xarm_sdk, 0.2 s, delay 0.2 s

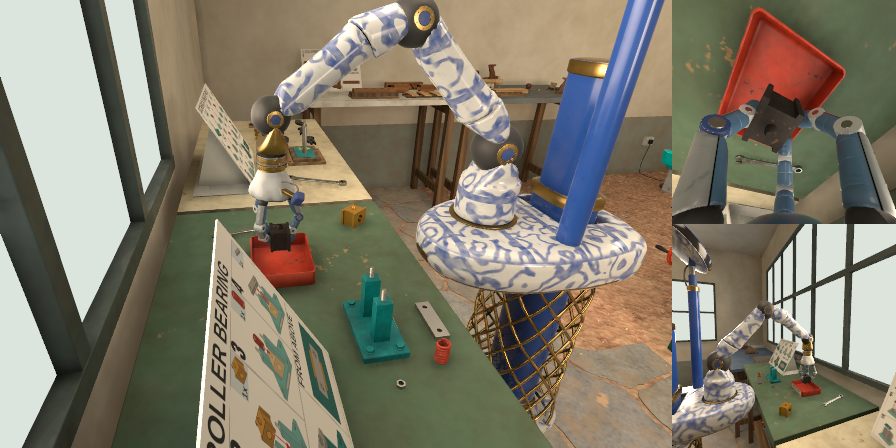R 573 22 80, 4 1 -100, 100 -3 4, 35, tips 0 -38 152, 16 11 142, -16 11 142. Base. Camera 624 802 508, -21 -86 -46, -97 22 2
arm.set_servo_cartesian([573.2, 21.5, 80.4, 177.9, -0.5, 88.1])
arm.set_gripper_position(212)
arm.move_thumb(0.0, -37.6, 151.6)
arm.move_index(16.5, 11.0, 141.9)
arm.move_middle(-16.4, 10.9, 141.7)
base.move(0.0, 0.0, 0.0)

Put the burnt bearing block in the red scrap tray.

arm.set_servo_cartesian([570.2, 20.9, 68.9, 178.4, -0.7, 88.1])
arm.set_gripper_position(124)
arm.move_thumb(0.0, -18.4, 147.8)
arm.move_index(10.4, -2.6, 135.5)
arm.move_middle(-10.3, -2.7, 135.2)
base.move(0.1, 0.1, 0.0)
